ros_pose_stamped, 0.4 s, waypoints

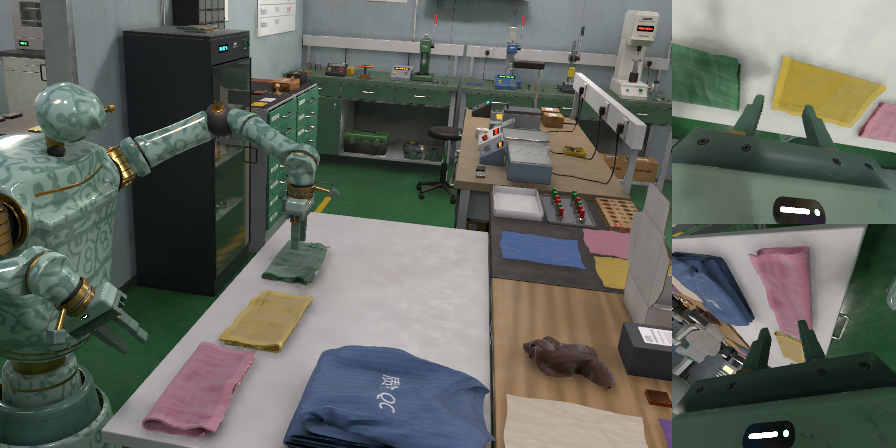R 423 -283 965, 52 39 -76, -82 -4 -58, 39. L 588 283 978, -1 -1 -100, 0 -100 1, 54. Base. Camera 992 -1260 1599, -18 92 -34, 98 21 5
right_pose: {position: {x: 0.4225, y: -0.2828, z: 0.9649}, orientation: {x: -0.716, y: 0.606, z: -0.078, w: 0.338}}
right_gripper: {position: 0.0386}
left_pose: {position: {x: 0.5881, y: 0.2834, z: 0.9781}, orientation: {x: 1.000, y: 0.001, z: -0.006, w: 0.004}}
left_gripper: {position: 0.0541}
base: {forward: 0.0000, left: 0.0000, turn_left: 0.000}

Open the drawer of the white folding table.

right_pose: {position: {x: 0.4217, y: -0.2823, z: 0.9652}, orientation: {x: -0.716, y: 0.606, z: -0.078, w: 0.338}}
left_pose: {position: {x: 0.5872, y: 0.2841, z: 0.9784}, orientation: {x: 1.000, y: 0.001, z: -0.005, w: 0.005}}
base: {forward: -0.0537, left: 0.0623, turn_left: 0.002}
